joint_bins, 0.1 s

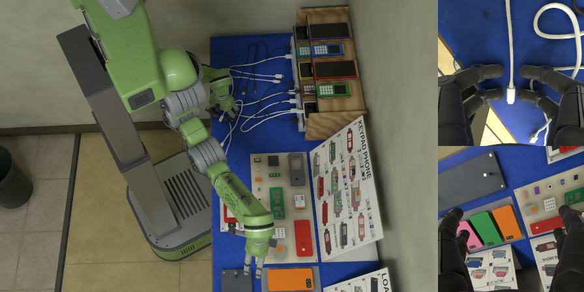R joints 88 -18 78 55 65 -153 -68, 98 -601 1006, 0 0 -100, 70 71 0, 126, tips 18 -74 147, 18 74 147, -18 74 147, -18 -74 147. L joints -45 -37 53 74 145 109 -41, 281 -1 797, 0 0 -100, 63 -78 0, 19, tips 18 18 130, 18 -17 131, -18 -17 130, -18 17 130. Torso joints 789. Base. Camera -124 -968 2527, 17 44 -88, 88 -47 -6

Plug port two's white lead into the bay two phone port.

128 128 128 128 128 128 128 255 128 128 128 128 128 128 128 128 128 128 128 128 128 128 128 128 128 128 128 20 128 126 128 128 130 128 128 130 128 128 126 128 128 128 128 128
